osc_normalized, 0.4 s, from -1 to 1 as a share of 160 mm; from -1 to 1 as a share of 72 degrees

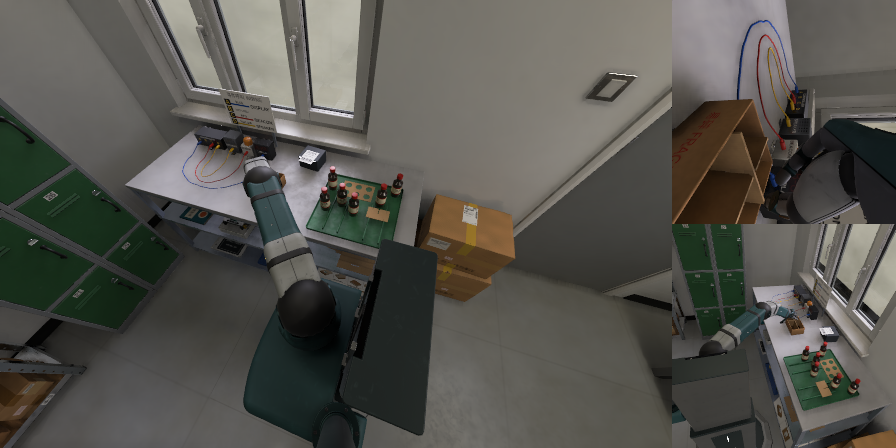R 605 -619 835, -1 -67 -74, 98 -16 13, 1, tips 14 39 124, 16 65 125, 7 44 65. Base. Head -72 54. Camera -37 104 1606, 18 -55 -81, -95 -32 0

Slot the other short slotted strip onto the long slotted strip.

[0.001, 0.096, 0.301, 0.000, -0.001, 0.009, 0.88, 0.003, -0.013, 0.000, -0.003, -0.016, 0.000, -0.002, -0.009, 0.032, 0.000, 0.000, 0.000, 0.000, 0.000]
